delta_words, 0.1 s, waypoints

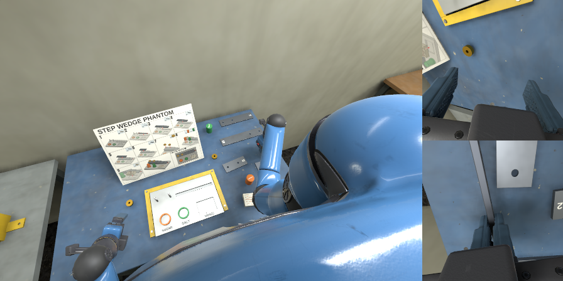R 271 786 476, 0 100 0, -90 0 -43, 8. L -332 707 87, -23 88 42, -18 39 -90, 94. Base. Head -29 56. Camera 832, 0 83 56, 100 0 0

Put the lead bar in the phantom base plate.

R up 2 tipaway 0 close 8 L tipaway 0 B500500500
